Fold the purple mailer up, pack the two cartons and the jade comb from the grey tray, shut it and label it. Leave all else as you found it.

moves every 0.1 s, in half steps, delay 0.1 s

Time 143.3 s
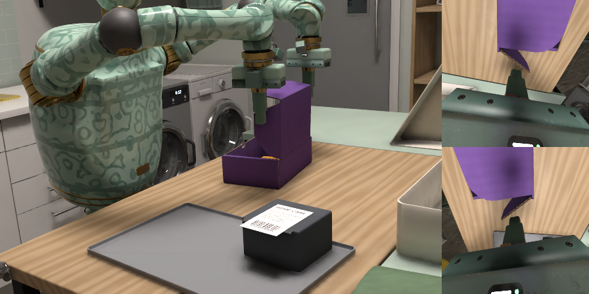C516 R520571552500600502595501467000e451515529 L556571616498600498423500564000e522513681

R499496502 L498496499
hold
hold
hold
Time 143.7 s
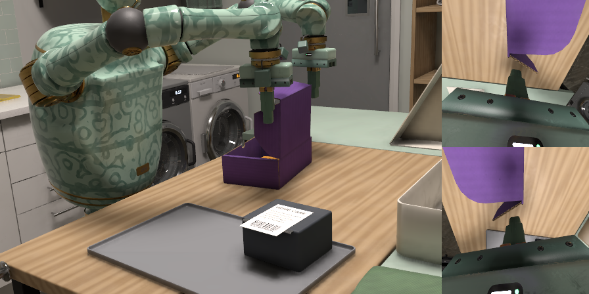C516 R521571552501600502595499469000e451515529 L557571616499600498425500566000e522513681

hold
hold
hold
R502498501500498500540 L502498501500498500540
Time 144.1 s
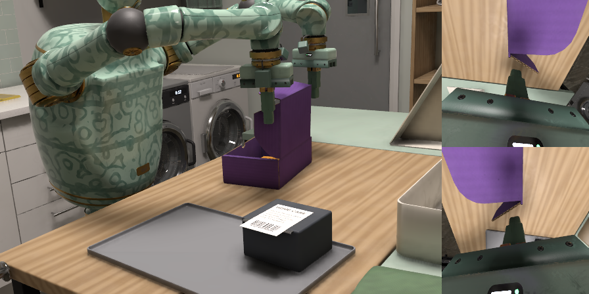C516 R521571552501600502595499469000e451515529 L557571616499600498425500566000e522513681

R506498500500496500540 L501496502500496500540
R504498501500498500540 L499498502500498500540
R501498502500500500527 L500498500500500500535
R504498509 L494498492
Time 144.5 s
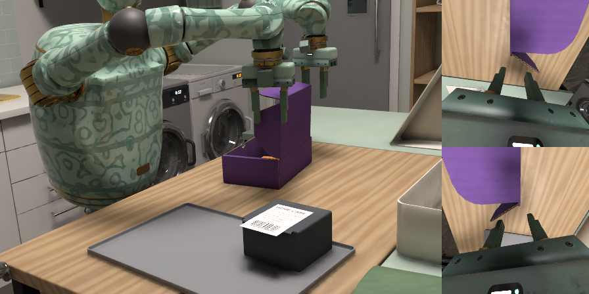C516 R522571552501600502596500471064e452515530 L557571616499600498424500565055e522513680

R506500516 L488500484
R505498526500496500500 L480500480500504500500
R504498532500490500500 L473498478498510499500
R507498537503476497500 L470496471494524500500
